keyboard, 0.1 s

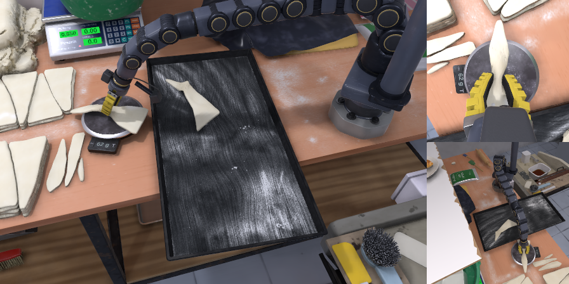R -264 677 714, -46 89 -2, 27 16 95, 16. Camera 740, 1 75 66, 100 -1 0

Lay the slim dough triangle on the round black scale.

> d1 f1 z30
